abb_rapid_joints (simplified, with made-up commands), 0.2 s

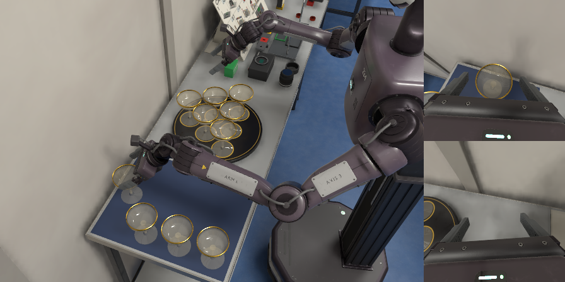R joints 2 42 13 88 -50 -30 -130, 581 -452 95, 69 5 -72, 7 -100 0, 110. L joints 52 21 -45 61 -29 -45 -114, 777 161 144, 72 -2 -69, -3 -100 0, 110. Torso joints 768. Camera 443 878 1178, 7 -64 -76, -99 -11 1
T_ROB_R: MoveAbsJ [1.7,42.0,12.7,88.4,-50.3,-30.3,-130.0], v10, fine, tool0;
T_ROB_R: g_MoveTo 109.9;
T_ROB_L: MoveAbsJ [52.1,20.9,-44.7,60.9,-28.6,-45.2,-114.2], v10, fine, tool0;
T_ROB_L: g_MoveTo 109.7;
Set_torso [768.1];

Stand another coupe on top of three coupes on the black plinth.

T_ROB_R: MoveAbsJ [1.8,42.0,12.7,88.3,-50.3,-30.3,-130.0], v10, fine, tool0;
T_ROB_L: MoveAbsJ [52.8,19.4,-46.7,56.3,-25.8,-42.3,-115.7], v100, fine, tool0;
T_ROB_L: g_MoveTo 110.0;
